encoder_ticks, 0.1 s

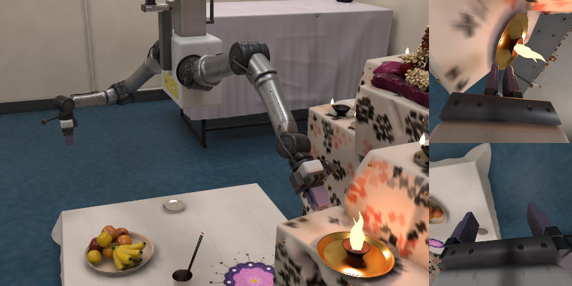R joints 30 40 -35 92 48 -97 28, 510 -327 323, 0 0 -100, 0 -100 0, 94. L joints 13 118 -101 68 21 -2 -114, -25 983 575, -6 78 -62, -4 62 79, 13. Torso joints 25. Base. Camera 621 1885 1199, -33 -86 -39, -93 36 1
2387,2499,1651,3098,2594,947,2366,94,2194,3389,894,2817,2287,2022,748,13,25,0,0,2048

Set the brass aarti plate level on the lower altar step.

2387,2498,1651,3098,2594,947,2367,94,2179,3453,915,2900,2279,2006,750,13,25,0,0,2048
